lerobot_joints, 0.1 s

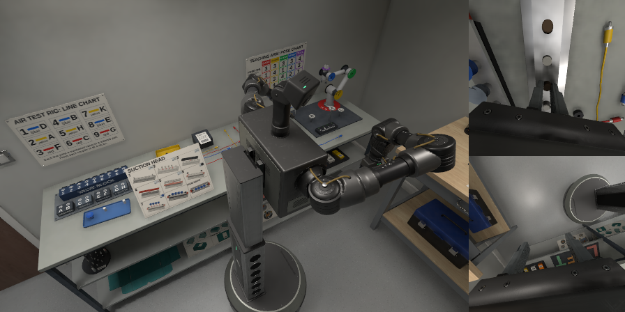R joints 104 14 -111 104 -70 9 -85, 493 -106 256, 0 0 -100, -100 10 0, 71. L joints 74 67 -112 82 -53 -1 85, 421 572 51, 0 0 -100, -34 -94 0, 15. Torso joints 890. Base. Camera -375 -651 1248, 25 68 -69, 91 -40 -7
{"right_j1.pos": 104.0, "right_j2.pos": 14.0, "right_j3.pos": -111.0, "right_j4.pos": 104.3, "right_j5.pos": -69.7, "right_j6.pos": 9.0, "right_j7.pos": -85.1, "right_grip.pos": 65, "left_j1.pos": 74.2, "left_j2.pos": 66.8, "left_j3.pos": -111.7, "left_j4.pos": 81.5, "left_j5.pos": -53.5, "left_j6.pos": -1.0, "left_j7.pos": 85.5, "left_grip.pos": 13, "t1.pos": 890.3, "forward.pos": 0.0, "left.pos": 0.0, "turn_left.pos": 0.0}

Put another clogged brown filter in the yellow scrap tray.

{"right_j1.pos": 104.1, "right_j2.pos": 14.1, "right_j3.pos": -110.9, "right_j4.pos": 104.5, "right_j5.pos": -69.7, "right_j6.pos": 8.9, "right_j7.pos": -85.0, "right_grip.pos": 65, "left_j1.pos": 78.6, "left_j2.pos": 69.6, "left_j3.pos": -110.0, "left_j4.pos": 85.7, "left_j5.pos": -59.1, "left_j6.pos": -1.7, "left_j7.pos": 86.2, "left_grip.pos": 11, "t1.pos": 890.4, "forward.pos": 0.0, "left.pos": 0.0, "turn_left.pos": 0.0}
